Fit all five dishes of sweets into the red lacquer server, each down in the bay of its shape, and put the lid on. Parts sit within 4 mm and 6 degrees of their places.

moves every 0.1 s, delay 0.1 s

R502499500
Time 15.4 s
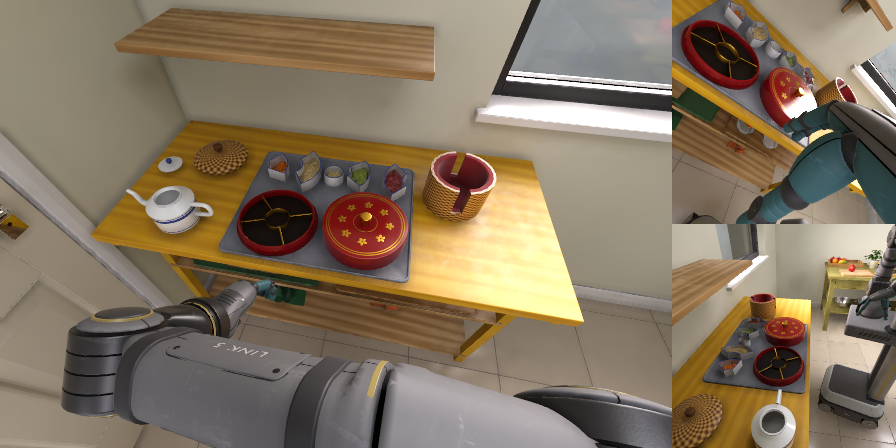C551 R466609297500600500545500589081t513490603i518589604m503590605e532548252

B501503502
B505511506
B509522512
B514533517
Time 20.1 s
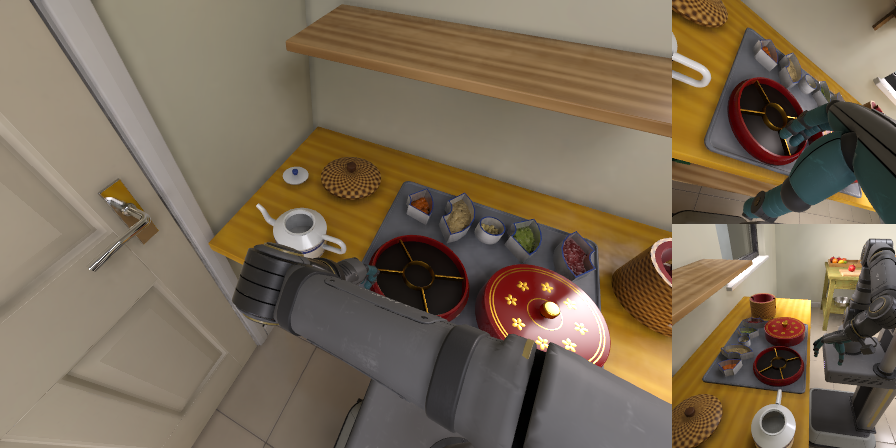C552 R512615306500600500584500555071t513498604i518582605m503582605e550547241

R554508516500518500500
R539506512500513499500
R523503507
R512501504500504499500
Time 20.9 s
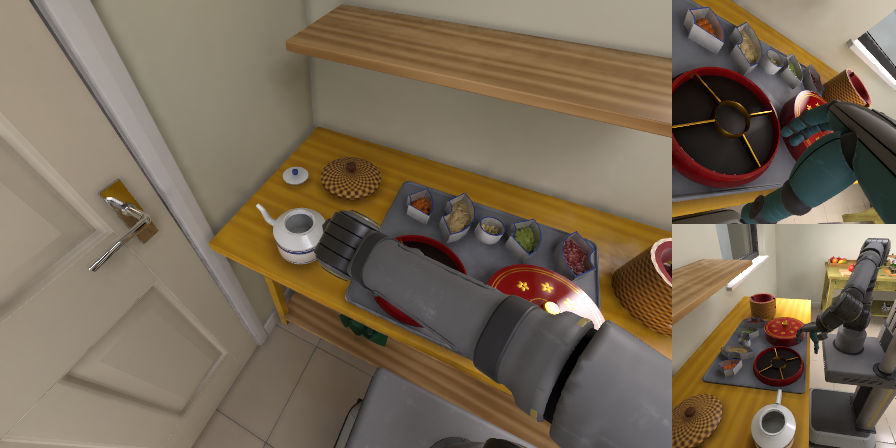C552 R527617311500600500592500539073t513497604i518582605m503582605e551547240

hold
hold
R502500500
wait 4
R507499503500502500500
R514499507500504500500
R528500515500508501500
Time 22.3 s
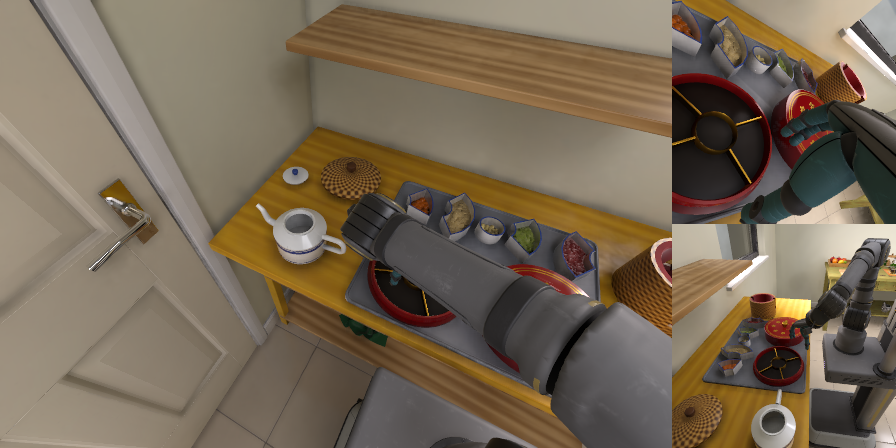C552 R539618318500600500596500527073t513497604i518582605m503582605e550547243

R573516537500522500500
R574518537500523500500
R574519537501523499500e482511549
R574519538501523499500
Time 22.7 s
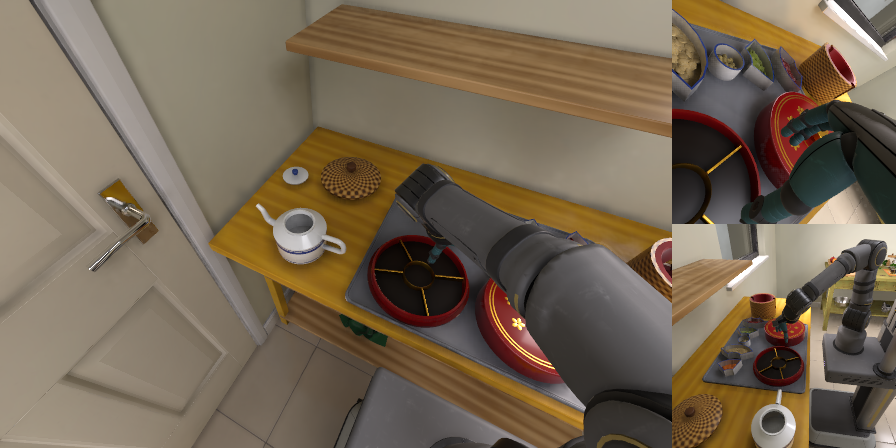C552 R560623329499600499600501503073t513497604i518582605m503582605e545549255

R574519538501522499500
R574519538501522499500
R574519538501522499500
R573520538501522499500
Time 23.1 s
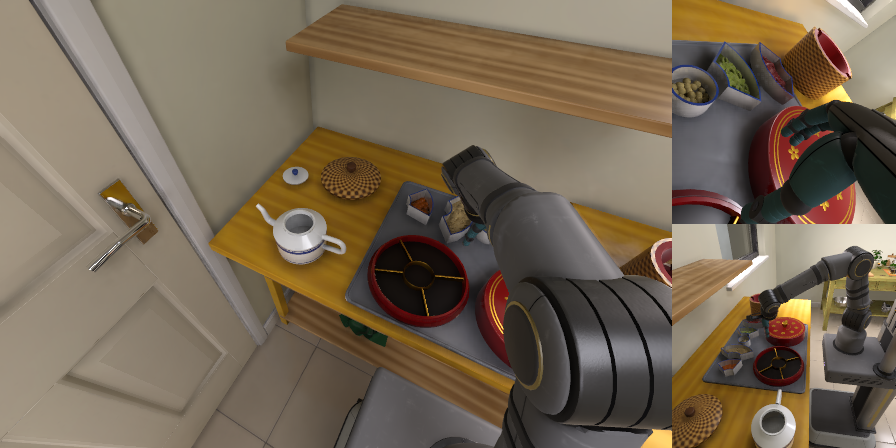C552 R582628340500600499598500480073t513497604i518582605m503582605e542556273

R573520538501522500500
R569520536501521500500
R563519533501519500500
R550517525500515500500
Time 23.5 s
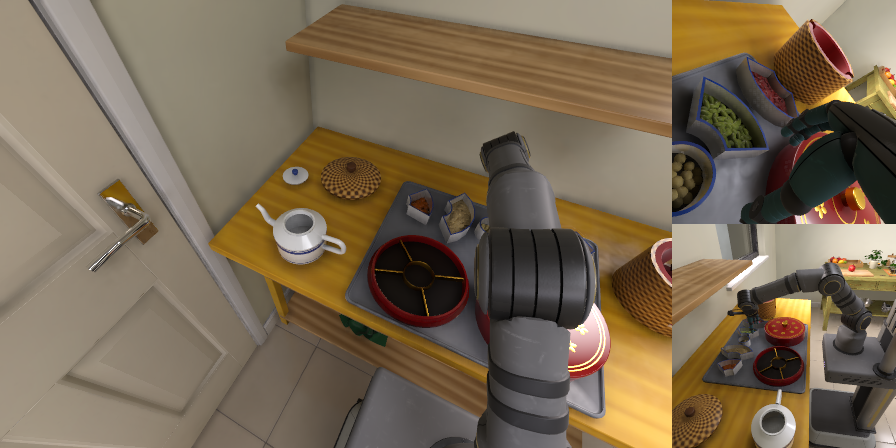C552 R606634353500600500590500455073t513497604i518582605m503582605e550572292

R535513518500511500500
R521508510
R510504505501503500500
hold
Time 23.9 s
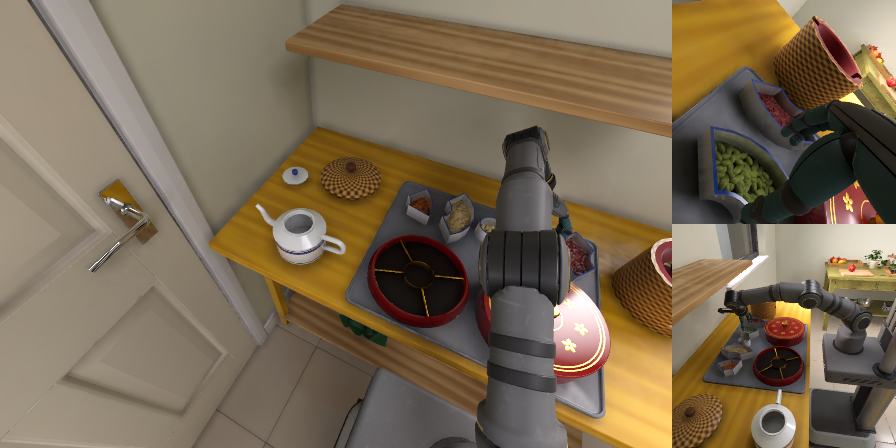C552 R615638357500600499585500447073t513497604i518582605m503582605e558583298

hold
hold
R500500499500497500500
R499501499500494500500
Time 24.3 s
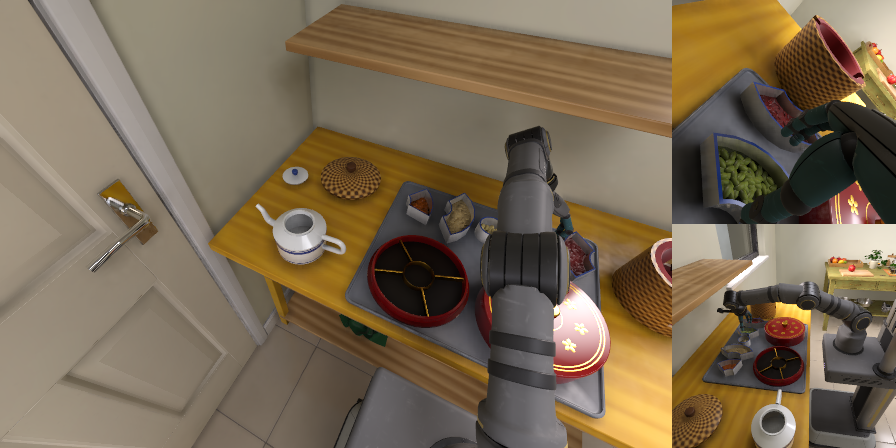C552 R615638357500600500585500447073t513497604i518582605m503582605e558583298

R498502499500492500500
R498504499500491500500
R498508500
R499513500
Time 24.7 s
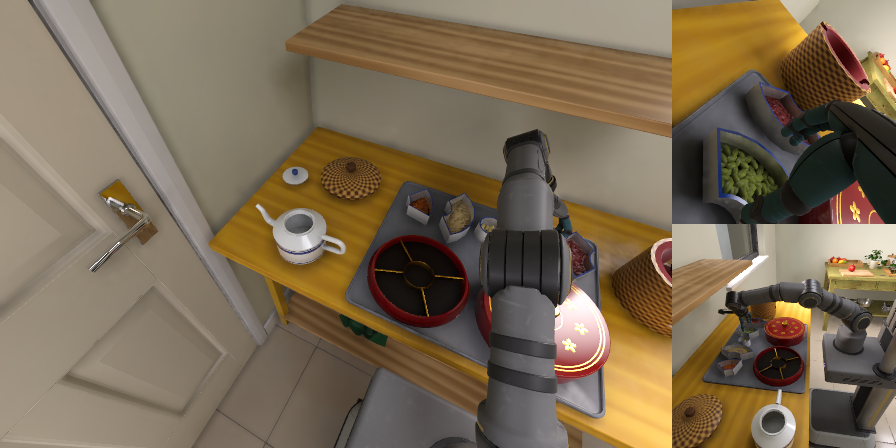C552 R614639357500600500589500454073t513497604i518582605m503582605e556580297

R500516500
R501517499
R501515499
R501512499
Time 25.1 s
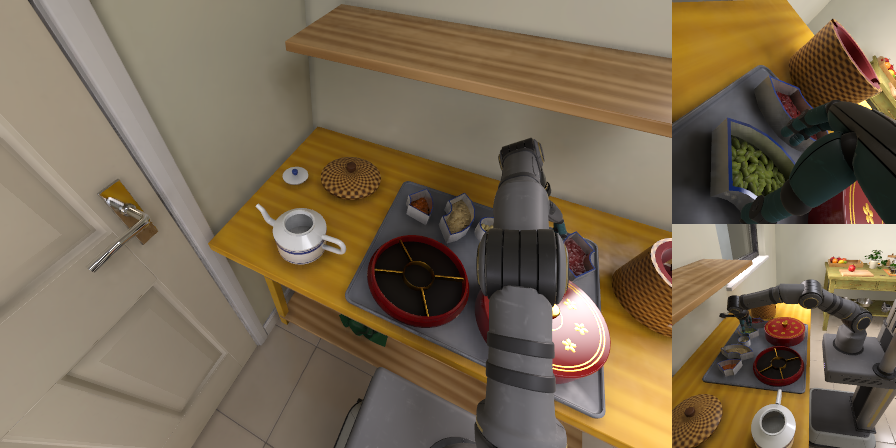C552 R614644357500600500590500456073t513497604i518582605m503582605e555581297

hold
R500504500
hold
hold
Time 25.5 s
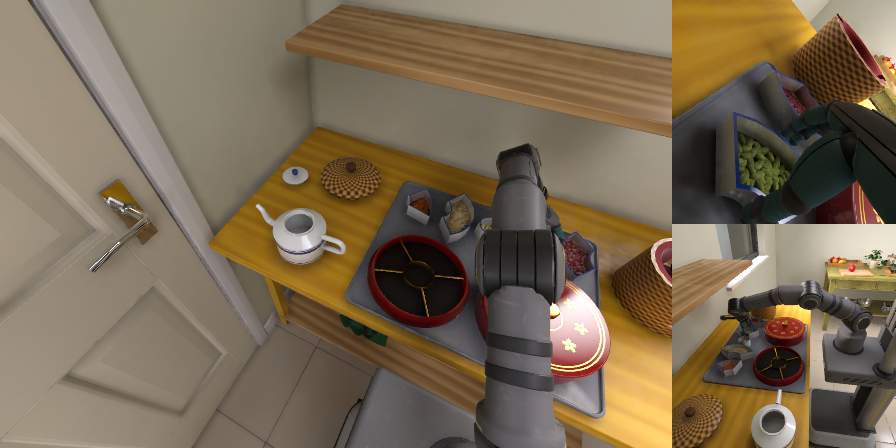C552 R614646357500600500590500456073t513497604i518582605m503582605e555582298

hold
R501500500t500504500i500496500m500497500
R501501500t500509500i500491500m500492500
Rt500513500i500487500m500488500
Rt500512500i500487500m500488500
Rt500503500i500499500m500501500
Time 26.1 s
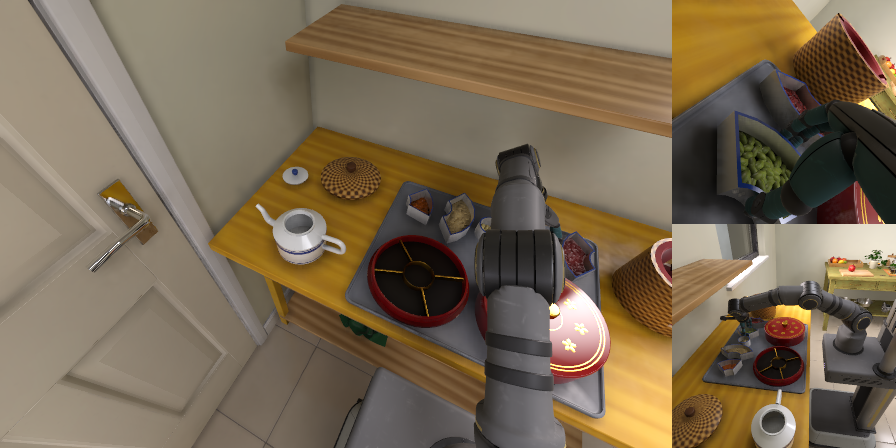C552 R614646357500600500590500456056t513505604i518573605m503574605e555582298

R501498499t501517499i500491500m500499499
R500494499t502531496i499483499m500494499
R501487499t503537492i499476497m500489498
R500475500
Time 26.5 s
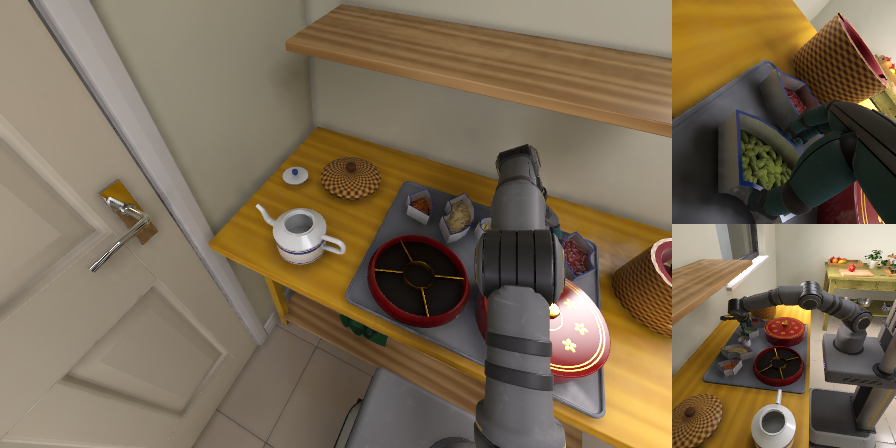C552 R614646357500600500590500456053t513508605i518574605m503574605e555581298

R499466500t503536490i499472495m500486498
R493466498500501500500
R484471495500503500500m501486498
R466482490500505500500
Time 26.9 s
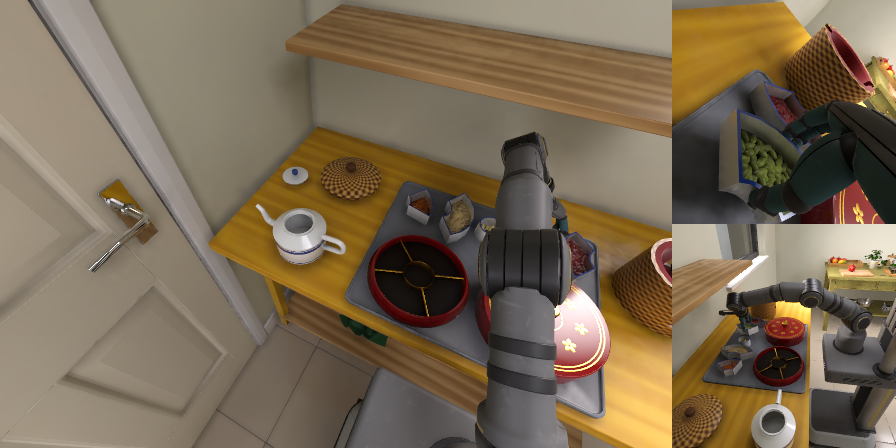C552 R613637357500600500589500455053t513508605i517573605m503573605e555578296

R450489484500508500500
R436495476500510501500
R428498470500512501500
R426500463500513501500
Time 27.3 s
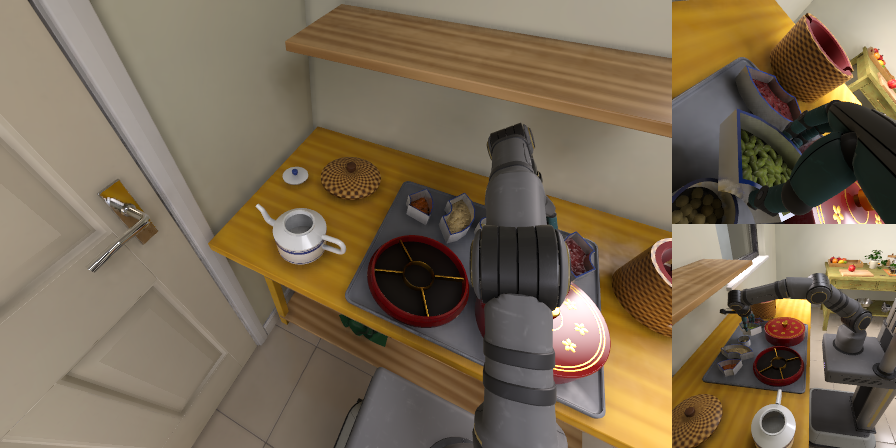C552 R596634351500600501585500447053t513508605i517573605m503573605e546571290

R427502458500513500500t502535491i500474495
R430504453499513500500
R433506448499513500500
R438507445499513501500t502534492i499476496m500488498
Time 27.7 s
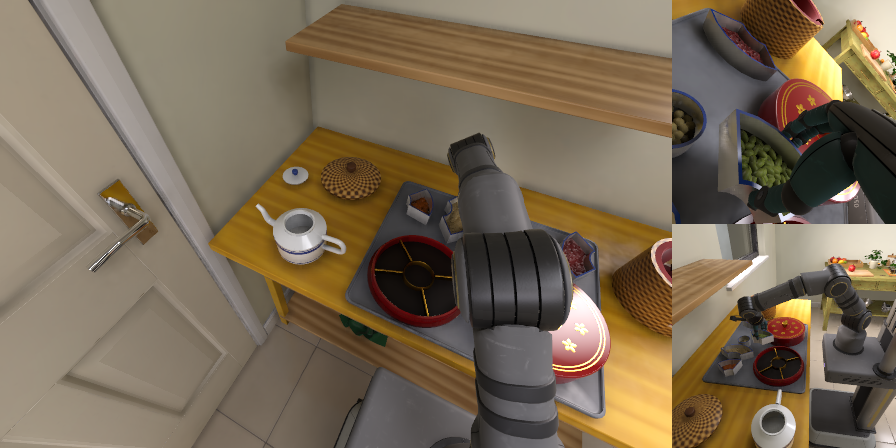C552 R577634340500600501578500438053t513507605i518572605m504573605e537562280

R445507446499512501500m500489498
R457505454499510501500t502533493i499477497
R470504465499508500500
R483502478t502532493
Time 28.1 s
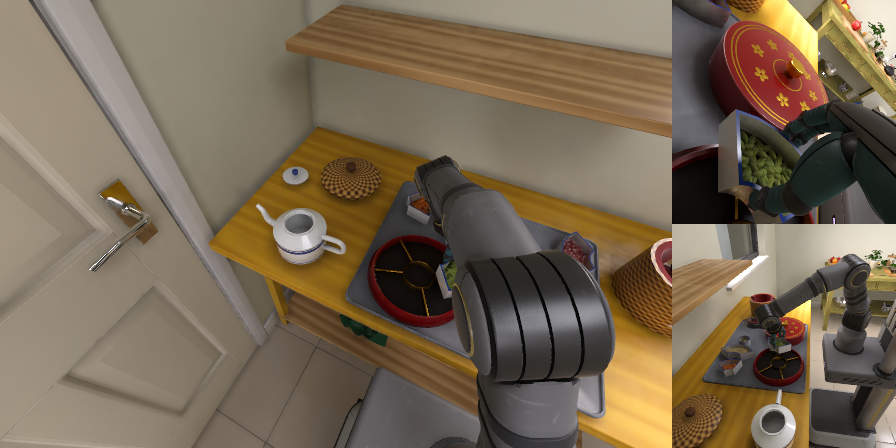C552 R560636324500600501570500428053t512507605i518572605m503573605e535556270

hold
Rt503533492
hold
hold
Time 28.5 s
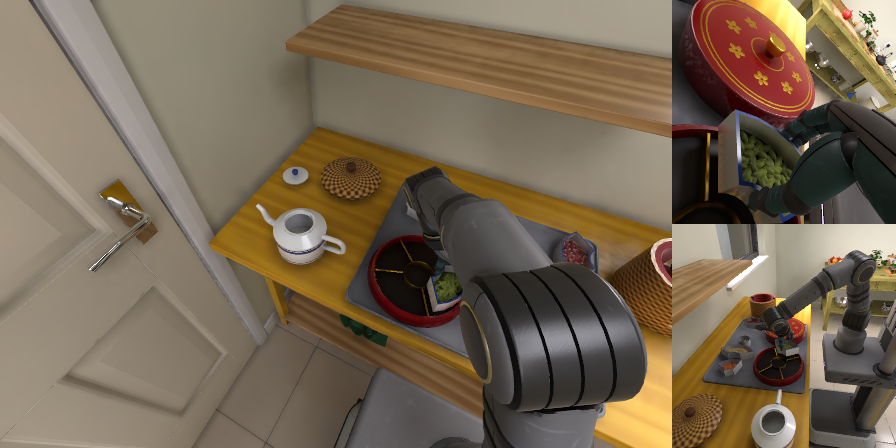C552 R558637321500600500568500427053t512507605i518572605m503573605e536555269

Rt503535492i499476496m500488498
R501500500
R500501500
R500504500501500500500
R499506500
R500509500
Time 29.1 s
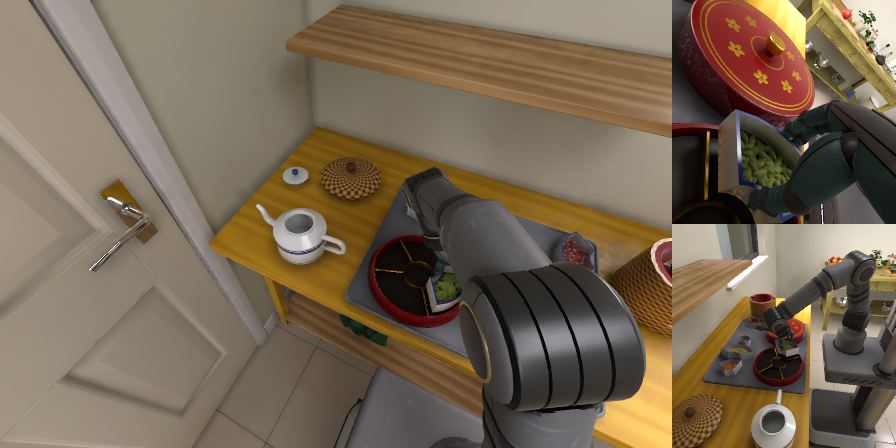C552 R557638321500600500568500427053t513507605i518572605m503573605e535555269

R501509500
R502509499
R502510499
R501511500
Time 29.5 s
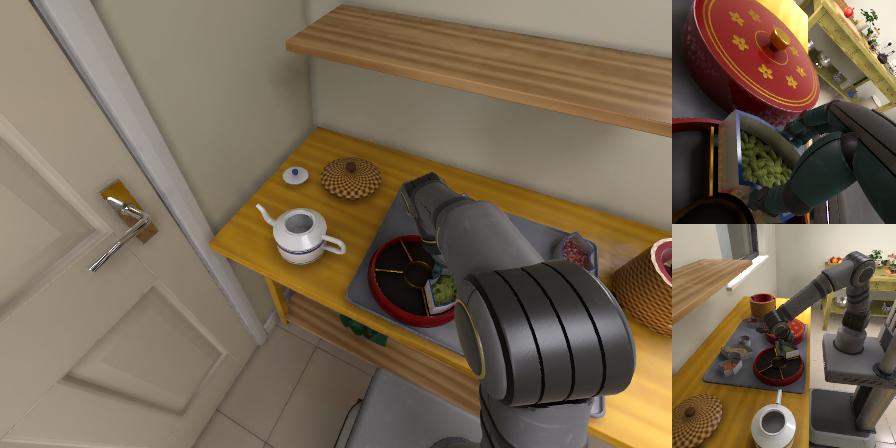C552 R557640321500600501568500427053t513507605i518572605m503573605e535556270

R501511500
R500509500
R501506500
hold
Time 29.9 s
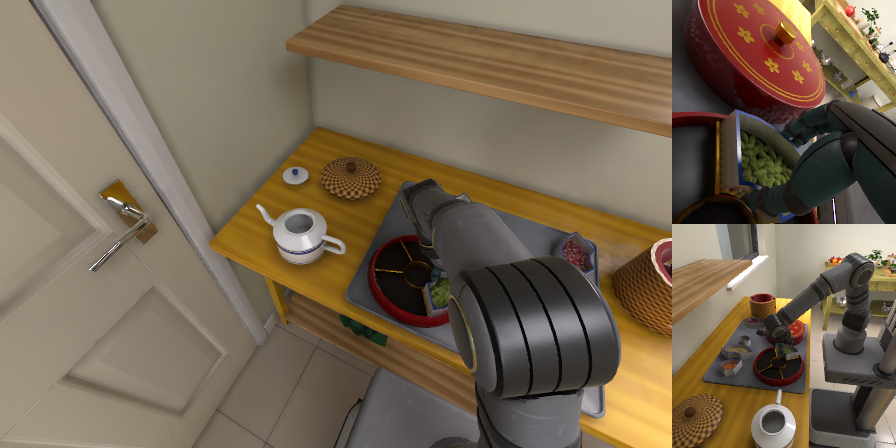C552 R557644321500600501568500427053t513507605i518572605m503573605e534557271

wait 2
Rt501518498i499488499m500494499
R501498500t501500500i500499500m500499500
R501494500t500499500i500501500m500501500
R501489500t500499500i500502500m500502500
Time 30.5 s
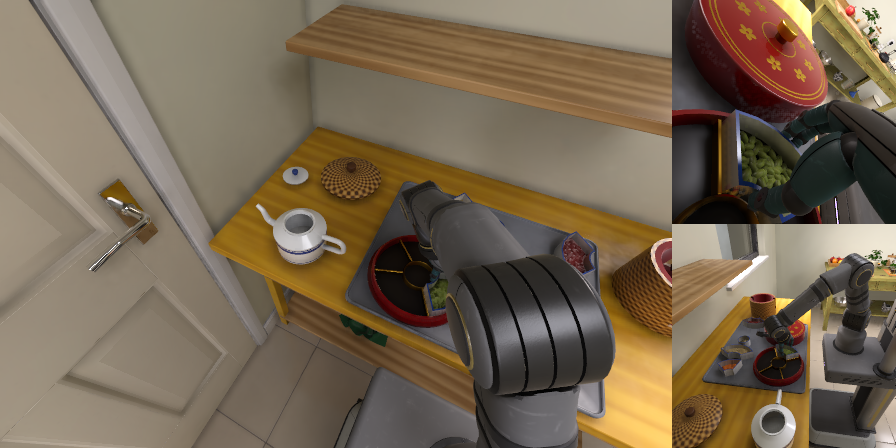C552 R557644321500600501568500427056t513505605i518573605m503574605e534557271

R501484502500499500500t500499500i500502500m500503500
R501481506500498500500t500499500i500503500m500503500
R500485519501494499500t500491499i500508500m500508500
R500490534502489499500t500490499i500509500m500509500
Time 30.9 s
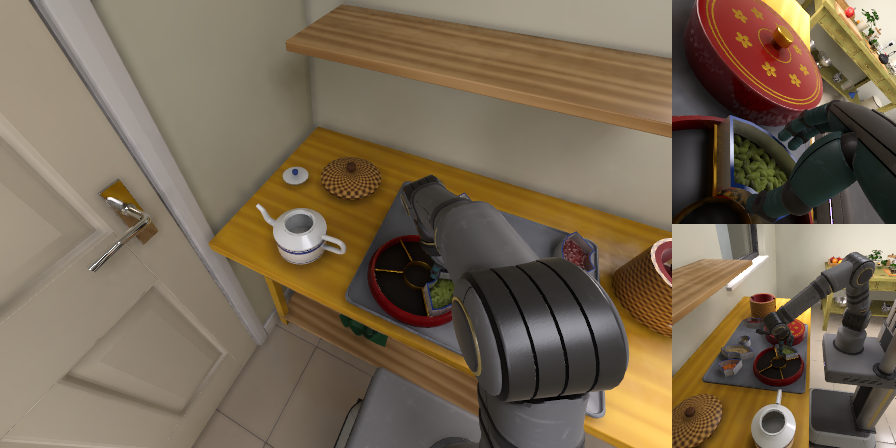C552 R557639323501600501569500428063t513502604i518578605m503578605e535556270

R499496554502483498500t500493500i500506500m500506500
R499498569503479497500t500498500i499500500m500501500
R499500579504475497500
R499500584505474497500
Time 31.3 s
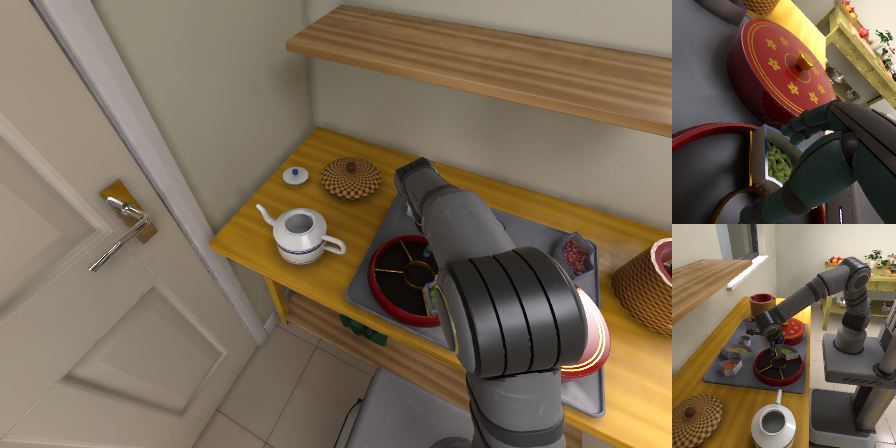C552 R557638341503600504582500442074t513496604i518582605m503583605e531563279

R499500586505473498500
R499500587505473498500
R500501584505474498500
R500501578505475499500
